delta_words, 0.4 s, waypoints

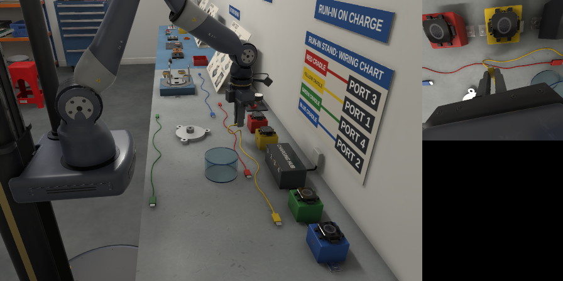R 91 451 966, -1 100 0, 34 1 -94, 12. Base. Camera 1379, 0 47 88, 100 0 0

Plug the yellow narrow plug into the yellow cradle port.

R right 16 down 18 near 26 cw 12 close 12 B500499500
